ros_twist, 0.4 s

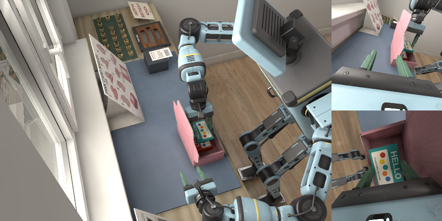R 457 -6 111, -1 33 -94, 100 1 -1, 74. L 587 210 179, 1 -96 -29, -100 -1 1, 56. Base. Camera 812 767 1326, -15 -60 -79, -95 30 -4

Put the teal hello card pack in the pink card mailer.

right_twist: {linear: {x: -0.001, y: 0.004, z: -0.120}, angular: {x: 0.00, y: 0.00, z: 0.00}}
right_gripper: {position: 0.070}
left_twist: {linear: {x: 0.000, y: 0.000, z: 0.000}, angular: {x: 0.00, y: 0.00, z: 0.00}}
left_gripper: {position: 0.056}
cmd_vel: {linear: {x: 0.000, y: 0.000}, angular: {z: 0.000}}
